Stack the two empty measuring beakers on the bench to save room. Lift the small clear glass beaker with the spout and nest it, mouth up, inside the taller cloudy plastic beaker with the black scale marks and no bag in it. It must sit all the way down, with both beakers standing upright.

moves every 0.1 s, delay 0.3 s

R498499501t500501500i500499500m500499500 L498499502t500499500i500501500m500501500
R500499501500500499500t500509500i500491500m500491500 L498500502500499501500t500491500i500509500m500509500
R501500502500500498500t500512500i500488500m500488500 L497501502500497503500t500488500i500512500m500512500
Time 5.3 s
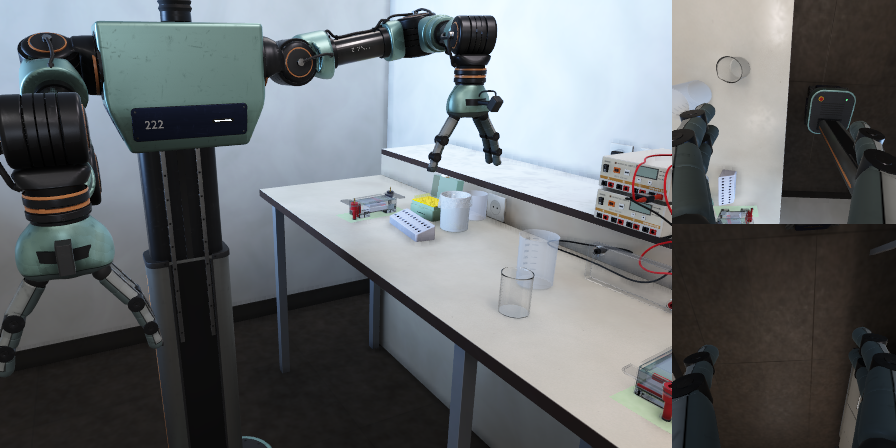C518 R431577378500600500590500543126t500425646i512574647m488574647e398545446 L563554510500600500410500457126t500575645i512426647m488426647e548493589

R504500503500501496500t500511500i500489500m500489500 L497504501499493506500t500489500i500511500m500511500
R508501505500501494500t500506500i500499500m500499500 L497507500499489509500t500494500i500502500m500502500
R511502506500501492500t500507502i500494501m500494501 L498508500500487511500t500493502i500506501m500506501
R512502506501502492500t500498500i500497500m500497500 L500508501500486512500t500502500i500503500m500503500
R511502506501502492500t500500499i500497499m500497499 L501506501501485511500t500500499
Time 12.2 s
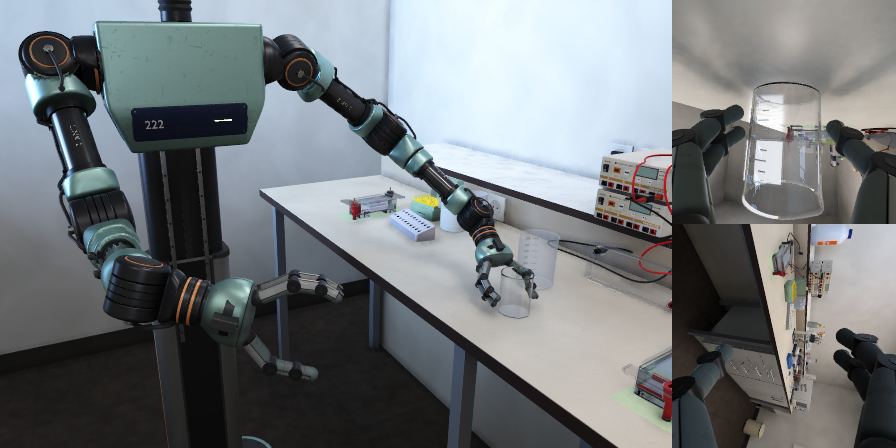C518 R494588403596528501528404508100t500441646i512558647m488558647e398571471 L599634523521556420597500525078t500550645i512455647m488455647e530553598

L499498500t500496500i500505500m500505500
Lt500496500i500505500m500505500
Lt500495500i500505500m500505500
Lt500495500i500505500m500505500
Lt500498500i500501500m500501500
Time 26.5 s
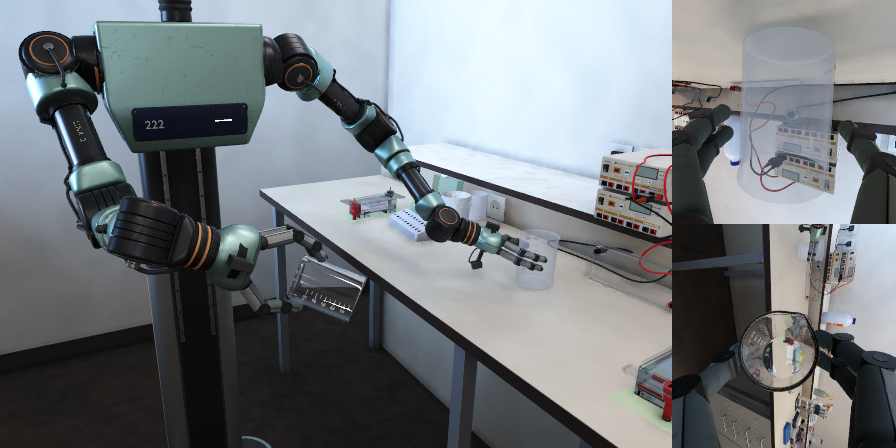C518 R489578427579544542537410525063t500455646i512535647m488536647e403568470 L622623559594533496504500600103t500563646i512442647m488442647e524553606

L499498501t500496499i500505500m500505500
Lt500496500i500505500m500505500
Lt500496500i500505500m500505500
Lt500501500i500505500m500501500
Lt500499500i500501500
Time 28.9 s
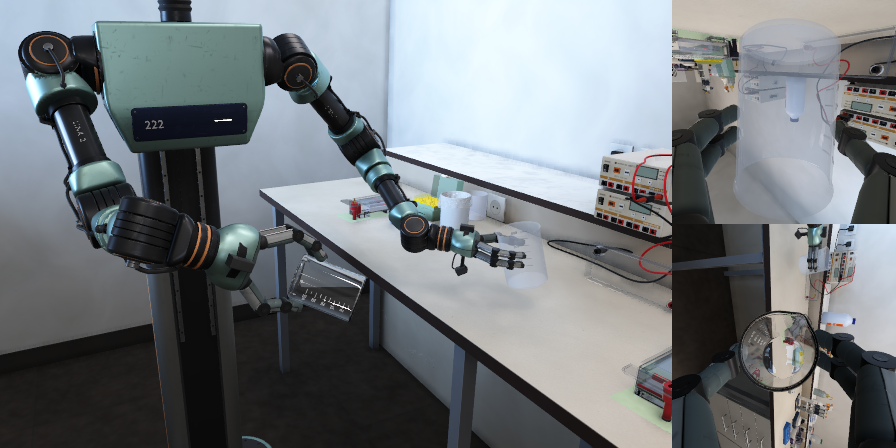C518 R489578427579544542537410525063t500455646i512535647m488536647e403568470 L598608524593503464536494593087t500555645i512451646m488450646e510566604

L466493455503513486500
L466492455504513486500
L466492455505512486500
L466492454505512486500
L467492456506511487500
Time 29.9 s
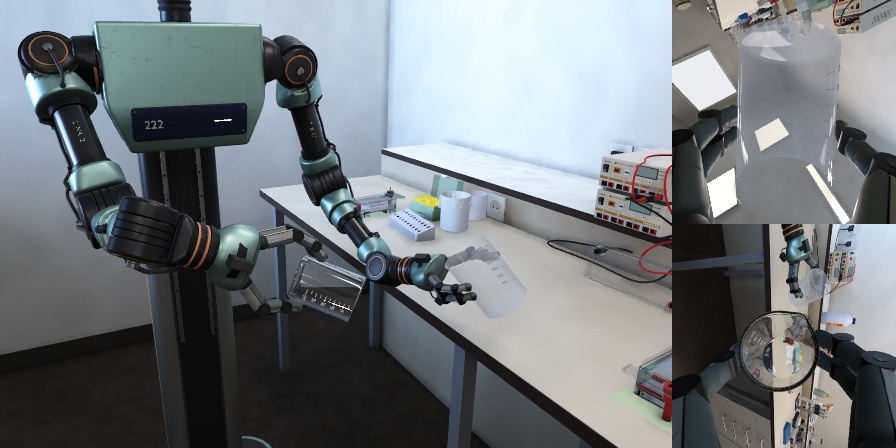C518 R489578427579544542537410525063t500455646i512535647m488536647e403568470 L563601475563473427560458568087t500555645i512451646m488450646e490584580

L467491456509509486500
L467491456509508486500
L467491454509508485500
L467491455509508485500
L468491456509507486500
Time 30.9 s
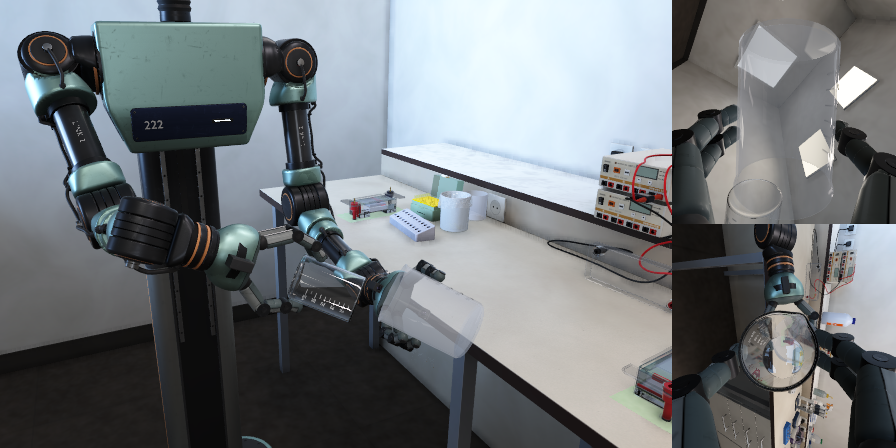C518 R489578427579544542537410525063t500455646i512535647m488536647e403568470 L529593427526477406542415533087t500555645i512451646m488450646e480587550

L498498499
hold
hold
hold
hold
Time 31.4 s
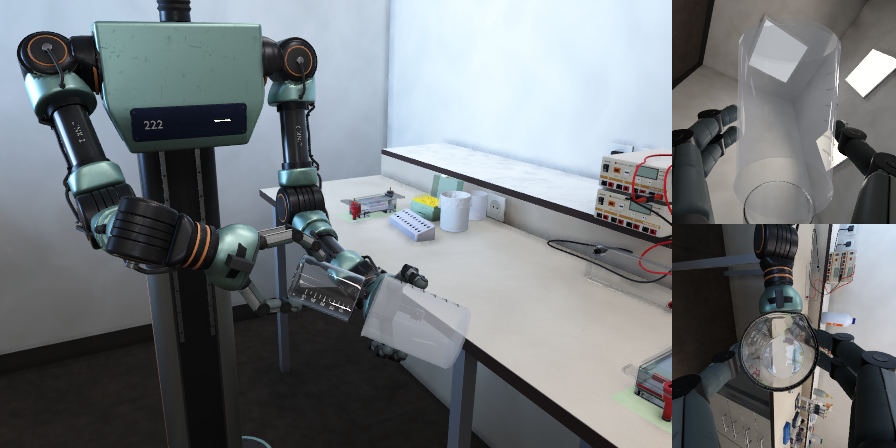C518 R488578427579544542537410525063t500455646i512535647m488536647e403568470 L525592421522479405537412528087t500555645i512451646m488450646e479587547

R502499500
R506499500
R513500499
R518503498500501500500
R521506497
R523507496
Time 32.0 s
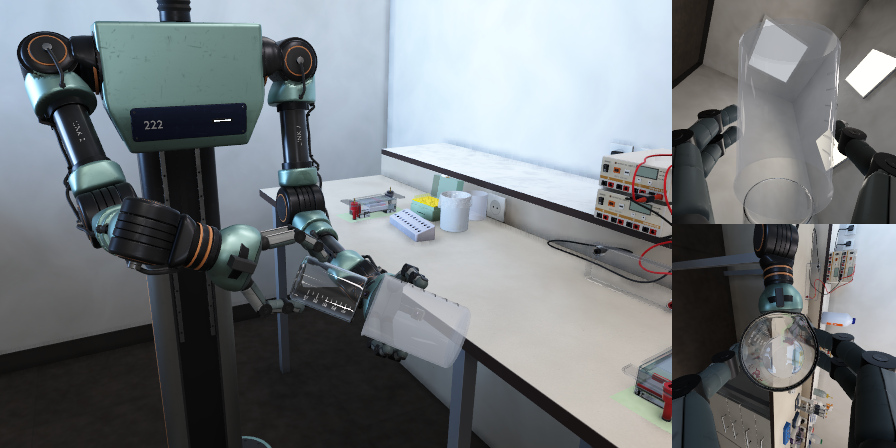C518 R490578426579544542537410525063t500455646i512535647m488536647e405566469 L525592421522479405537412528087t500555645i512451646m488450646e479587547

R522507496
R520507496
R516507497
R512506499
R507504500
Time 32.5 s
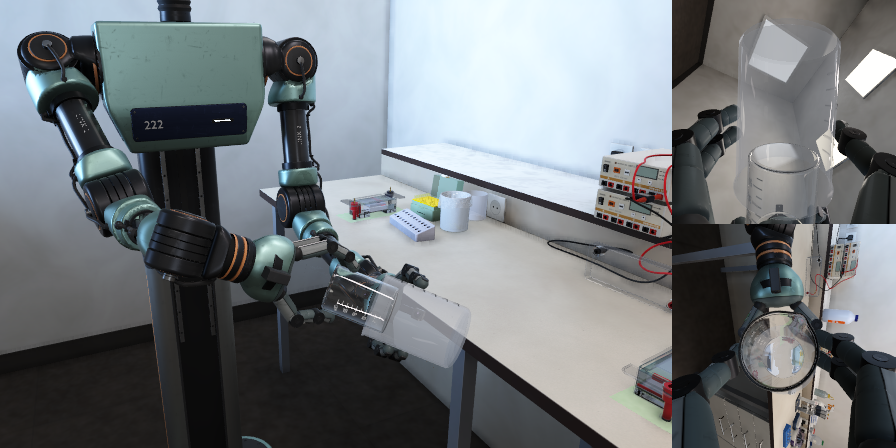C518 R502582424580544541537410524063t500455646i512535647m488536647e411558465 L525592421522479405537412528087t500555645i512451646m488450646e479587547

R504501500
hold
R499499501
hold
hold
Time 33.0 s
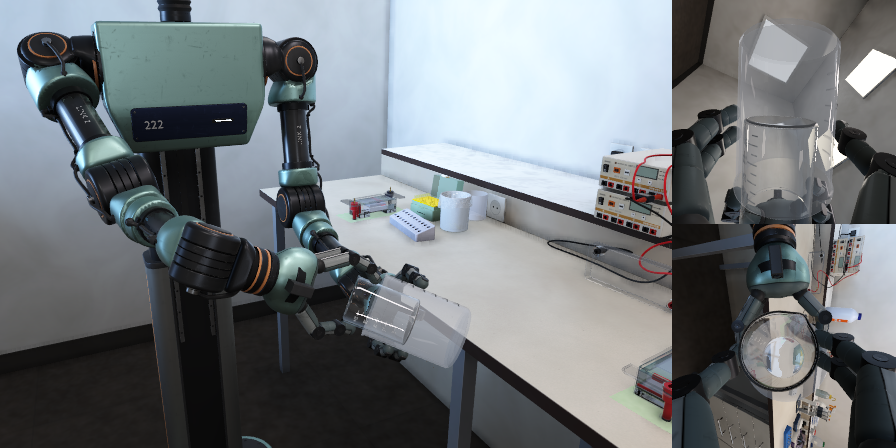C518 R508585423580544541537410524063t500455646i512535647m488536647e413554462 L525592421522479405537412528087t500555645i512451646m488450646e479587547

hold
hold
hold
R499498502
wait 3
R498499502t500506500i500495499m500496499
Rt500501500i500499500m500499500
R498499501t500499500i500502500m500502500
Rt500497500i500503500m500503500
Rt500497500i500504500m500504500
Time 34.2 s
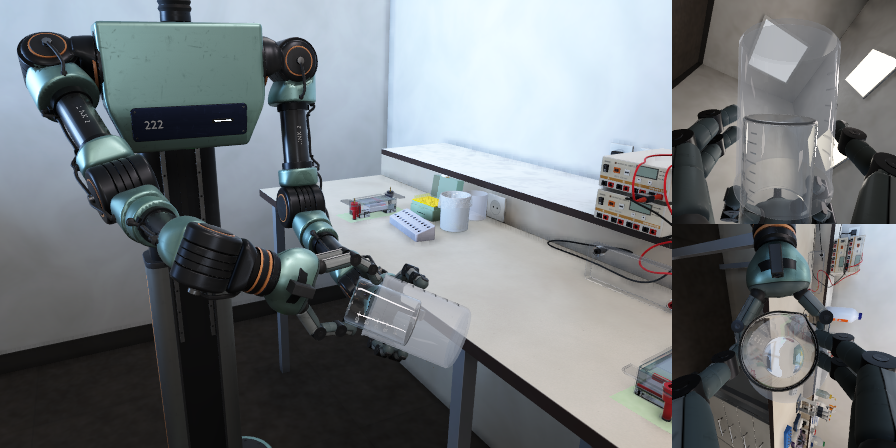C518 R508586423580544541537410524065t500454646i512535647m488536647e413554463 L525592421522479405537412528087t500555645i512451646m488450646e479587547

Rt500492500i500512500m500512500
R497498502t500488500i500517500m500516500
R493497503t500490500 L499498501501500500500
R484494505t500497499 L499498501501500501500
R475491507t500503500 L498498501500500503500
R467488508 L498498501500500504500
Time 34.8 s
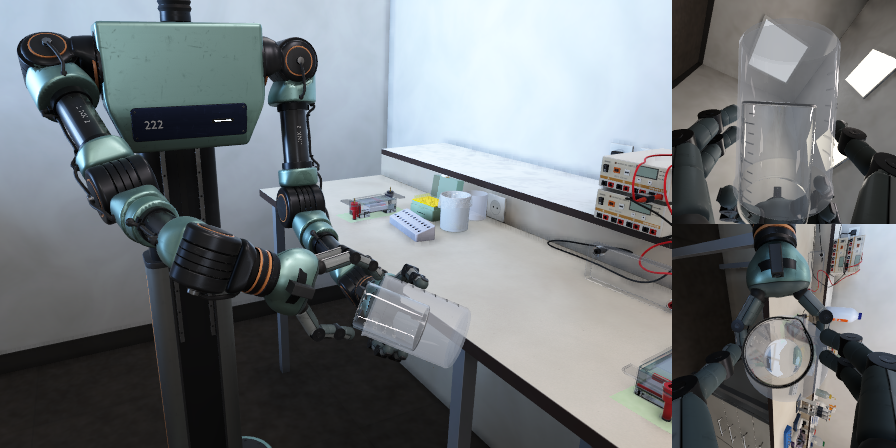C518 R508585423580544541537410524088t500444646i512549647m488549647e412555463 L525592421522479405537412528087t500554645i512451646m488449646e479587548

R462486509t500502500 L498498501501500504500
R465487509 L499498501501500504500
R470488508 L499498501501500504500
R478491505 L499498501501500505500
R487495504500499500500 L499499501501500505500
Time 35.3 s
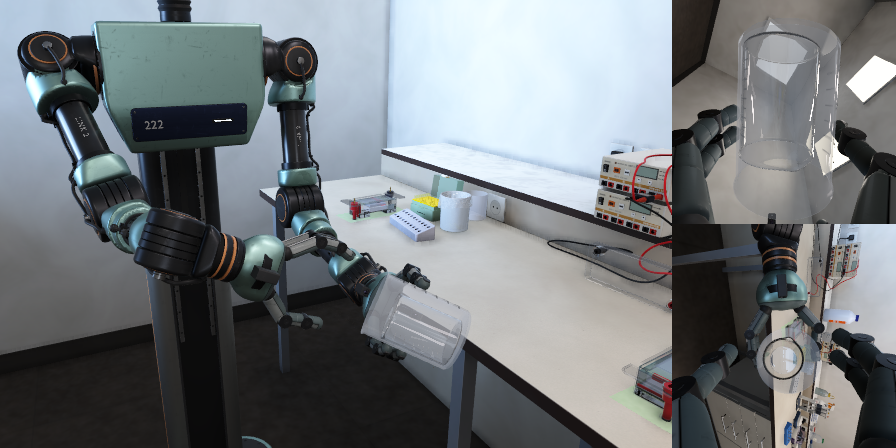C518 R493580426580544540537411524092t500445646i512554647m488554647e404567471 L525592421523482404543414527087t500554645i512451646m488449646e478587548

R494497503 L500499502501500504500
L501499503500500504500
R499499501 L505500509499499506500
L510501517497498507500
L517502527495496508500
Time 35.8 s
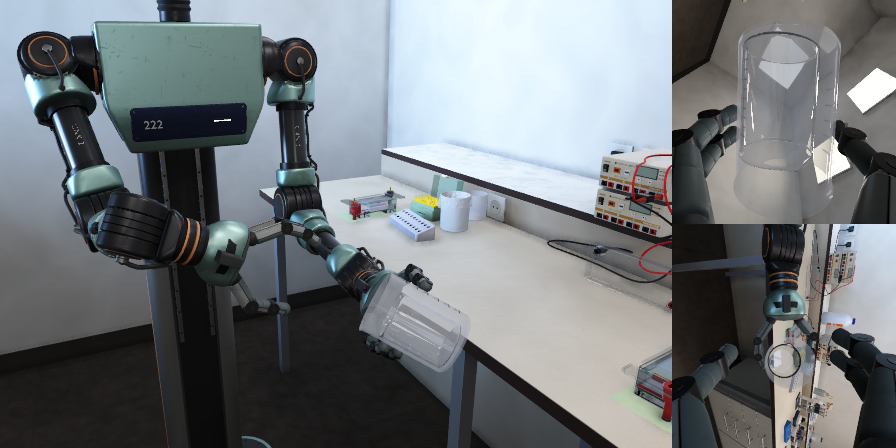C518 R485577428580545541537411525092t500445646i512554647m488554647e401570472 L525592421525486404550417525087t500554645i512451646m488449646e477587549

L522504534494494509500
L526505539493493510500
L529506543492492511500
L530506545492492512500
L530506545492491512500
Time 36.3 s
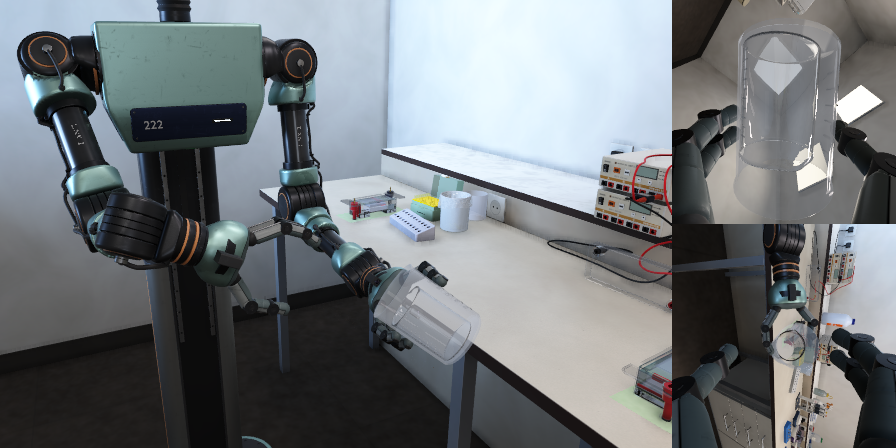C518 R485577428580544541537411525092t500445646i512554647m488554647e401570472 L534595433533484407560427534087t500554645i512451646m488450646e480588560

L529505544492491511500
L529506544493491511500
L528507543494490511500
L529506544493489511500
L529505543493489510500
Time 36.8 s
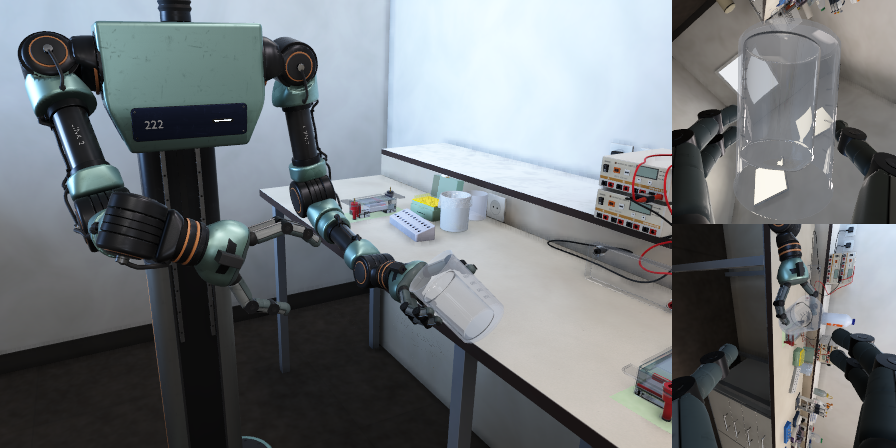C518 R485577428579544541537411525092t500445646i512554647m488554647e401570472 L550598457550480415567446552087t500554645i512451646m488450646e487586575

L530506544494489511500
L529506545495489511500
L528506544495489511500
L528505543495489510500
L529505543496488510500
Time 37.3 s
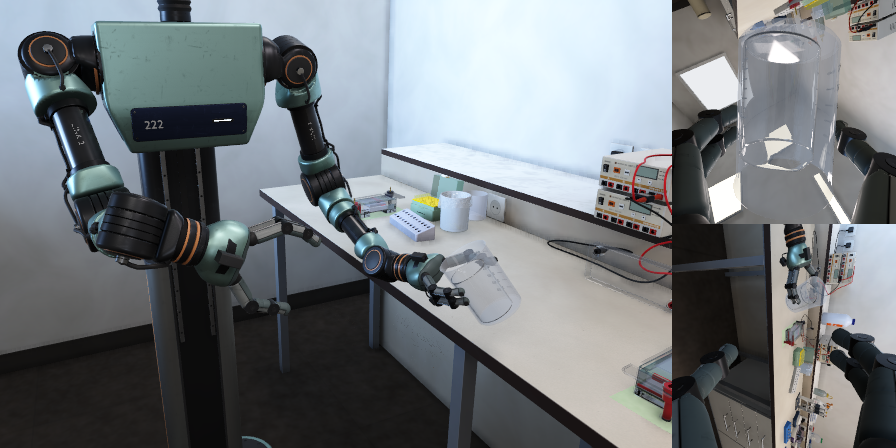C518 R485577428579544541537411525092t500445646i512554647m488554647e401570472 L566602480568484428564466569087t500554645i512451646m488450646e493581589

L530505544496488510500
L530505544496488511500
L529505544497487511500
L529505544497487510500
L529505544498487510500
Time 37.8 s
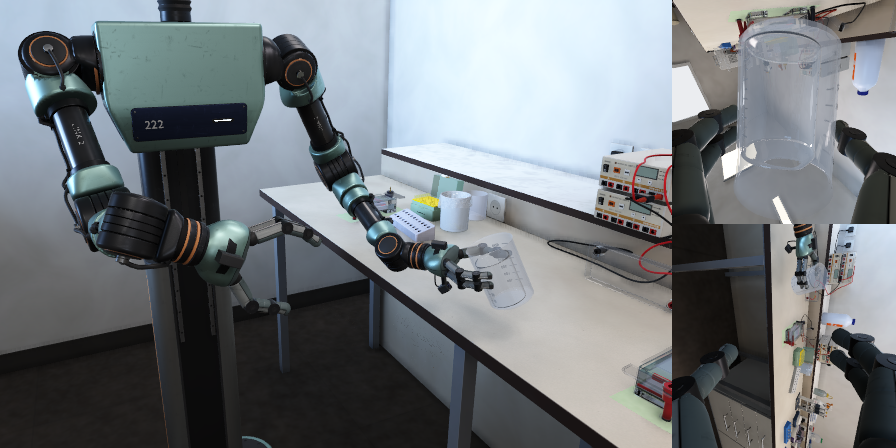C518 R485577428579544541537411525092t500445646i512554647m488554647e401570472 L583606503583493444554483582087t500554645i512451646m488450646e502572600

L529505543498488510500
L528505542499488509500
L529505543499487509500
L529504542499487510500
L530505543500487510500
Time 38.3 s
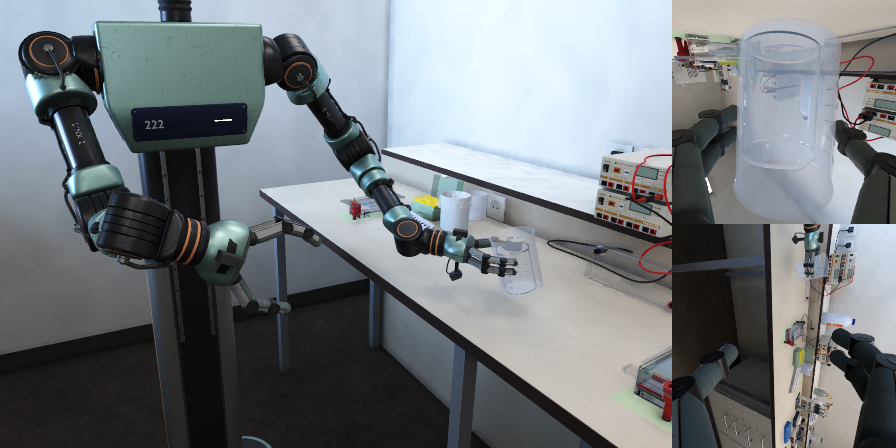C518 R485577428579545541537411525092t500445646i512554647m488554647e401570472 L599610526593509463537495593087t500555645i512451646m488450646e514560607

L529507543501487509500
L527509541501487509500
L523511535501489508500
L518513527501492506500
L510512517501495503500
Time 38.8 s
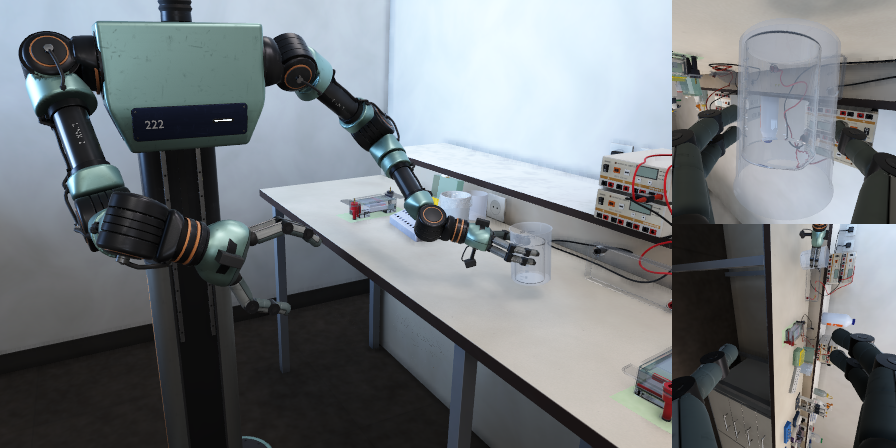C518 R485577428579545541537411525092t500445646i512554647m488554647e401570472 L615615549596525485515500599087t500555645i512451646m488450646e525549608

L504509509500497502500
L500507503
L499505500500500500500
L498503500
hold
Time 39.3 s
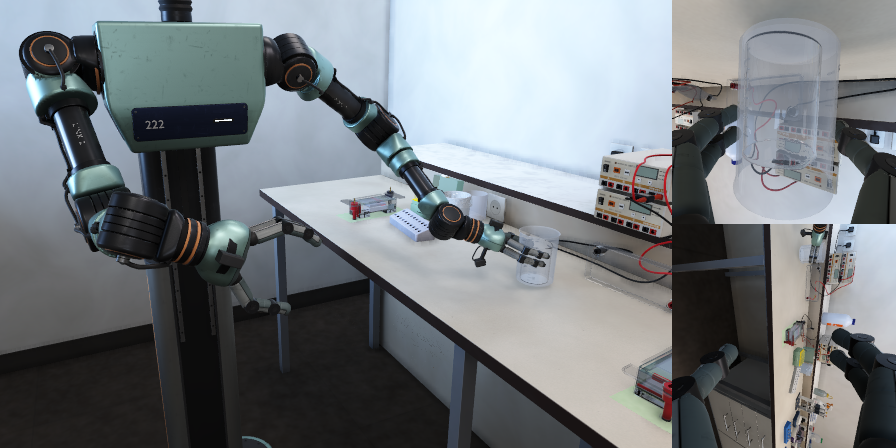C518 R485577428579545541537411525092t500445646i512554647m488554647e401570472 L623622559594533496504500600087t500555645i512451646m488450646e525551606

L498499501
hold
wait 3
R498499500
R499499499
hold
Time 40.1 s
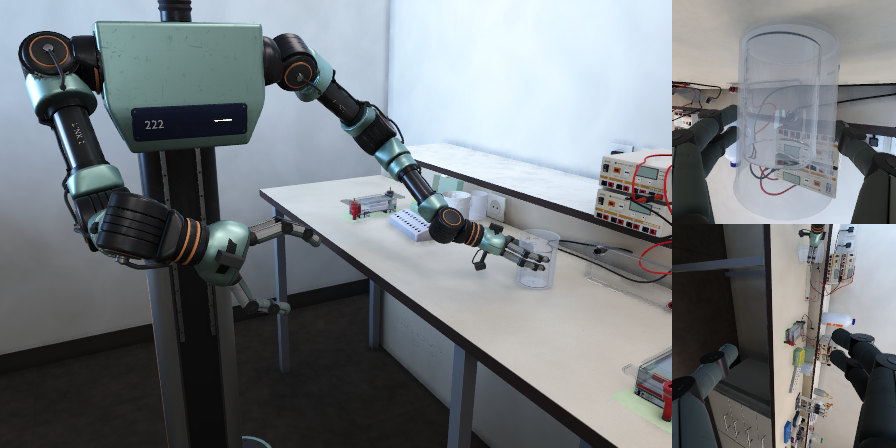C518 R485577428579545541537411525092t500445646i512554647m488554647e401570472 L623623559594532496505500600087t500555645i512451646m488450646e524553605

hold
R498499501
hold
L499499501t500494500i500506500m500506500
L499500501t500501500i500500501m500501500
Lt500501500i500498500m500498500
Lt500502500i500497500m500497500
Lt500503500i500496500m500496500
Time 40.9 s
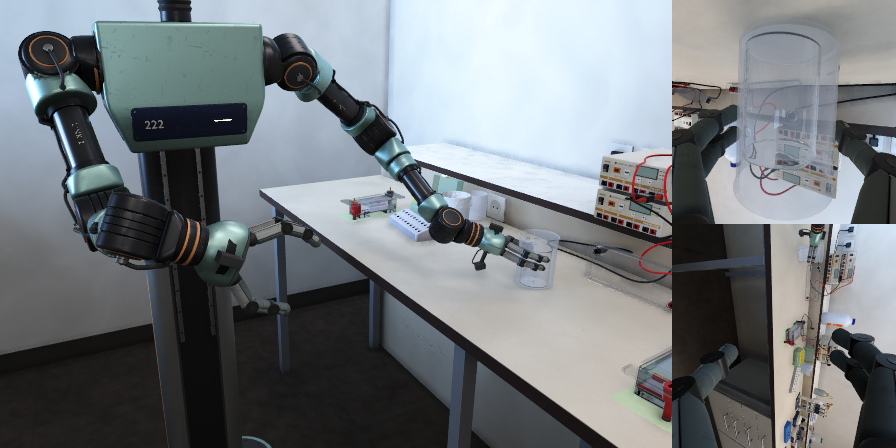C518 R485578428579545541537411525092t500445646i512554647m488554647e401570471 L623623559594532496505500600089t500556645i512451647m488449646e524553605

Lt500507500i500491500m500492500
L496497500t500511500i500484500m500486500
L491494500t500510500
L482490501m500492500
L473485501
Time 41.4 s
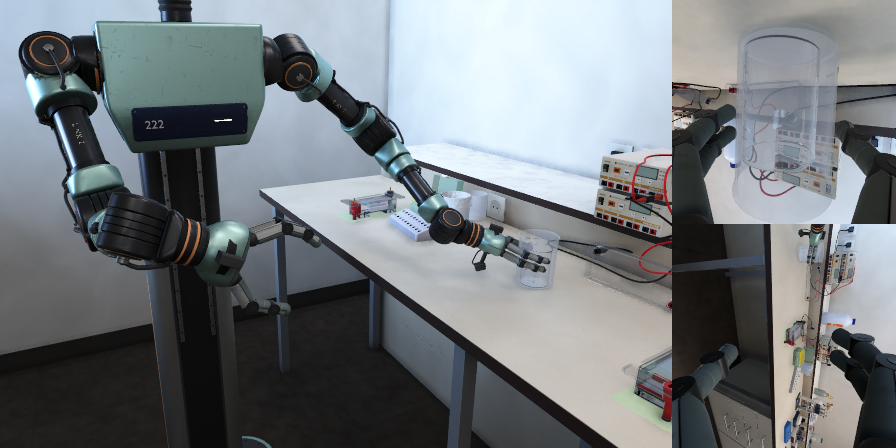C518 R485578428579545541537411525092t500445646i512554647m488554647e401570471 L622624559594533496505499600105t500563645i512441647m488440646e524553605

L466482502
L462480502
L463481502
L467483502
L474487501
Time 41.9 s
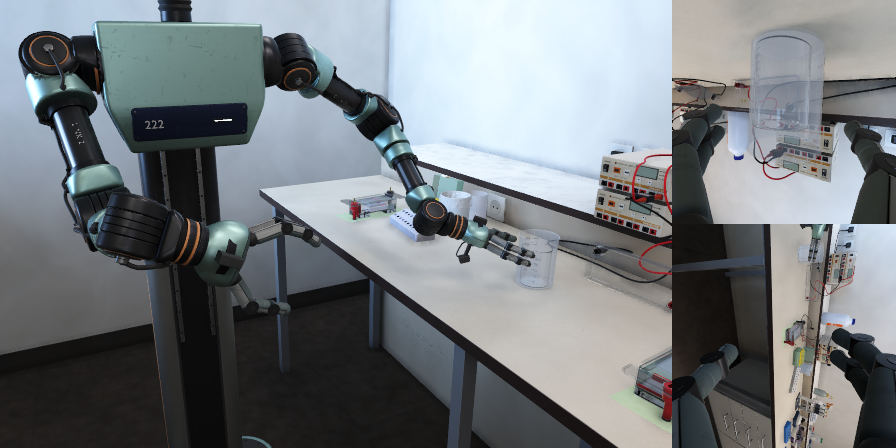C518 R485577428579544541537411525092t500445646i512554647m488554647e401570471 L608617560594533496505499600120t500569645i512433647m488432646e527541612

L482491501
L490494501
L496496501
hold
hold
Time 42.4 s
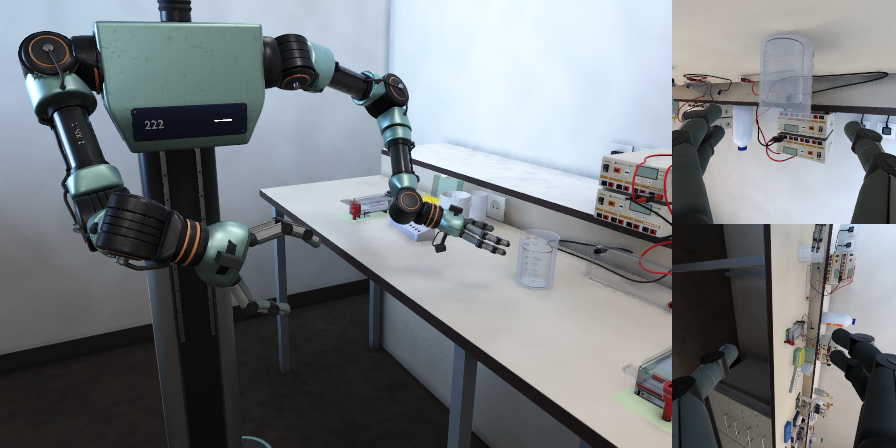C518 R485578428579545541537411525092t500445646i512554647m488554647e401570471 L597611560594533496505499600120t500569645i512432647m488432646e533530612

hold
hold
hold
hold
hold
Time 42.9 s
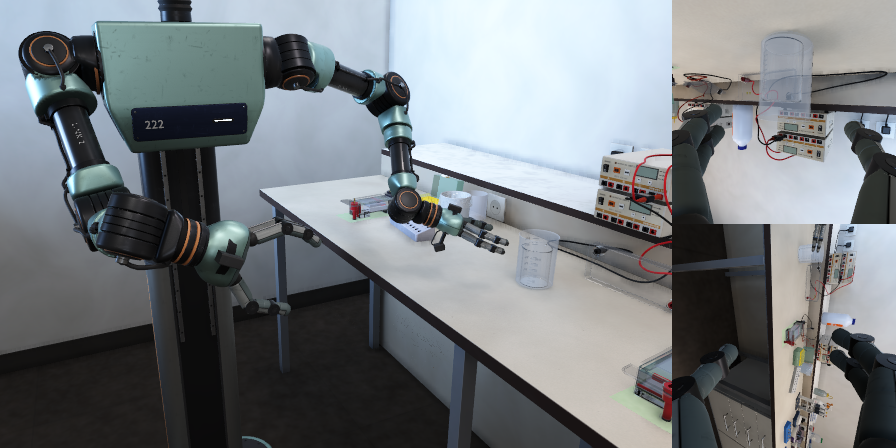C518 R485578428579545541537411525092t500445646i512554647m488554647e401570471 L597611560594533496505499600120t500569645i512432647m488432646e533530612

hold
hold
hold
hold
hold
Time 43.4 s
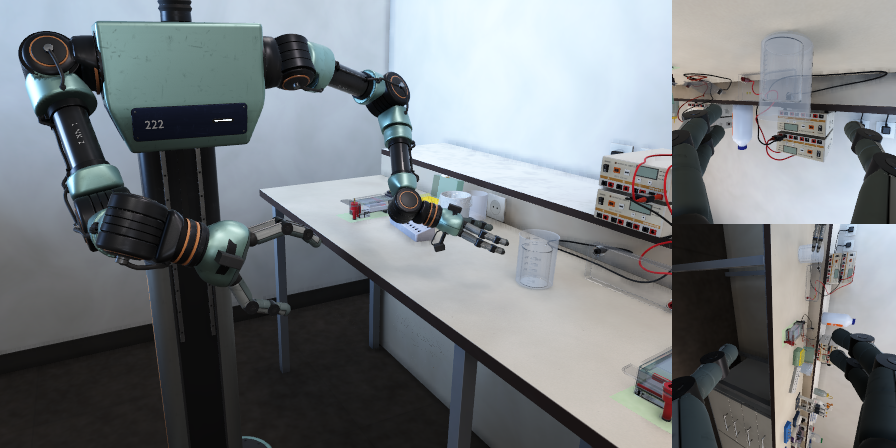C518 R485578428579545541537411525092t500445646i512554647m488554647e401570471 L597611561594533496505499600120t500569645i512432647m488432646e533530612

done
